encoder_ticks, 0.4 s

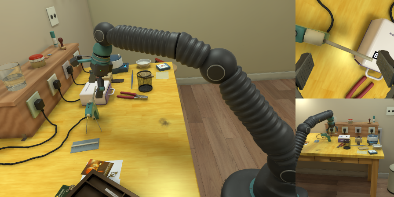R joints -17 33 50 6 76 -50, 736 236 112, 31 21 -93, 89 -41 20, 96. Torso joints 155. Camera 95 628 489, 58 -63 -52, -77 -64 -8
1852,2418,2622,2120,2916,1476,96,155

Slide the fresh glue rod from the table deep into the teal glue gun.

1864,2447,2574,2150,2959,1659,96,155
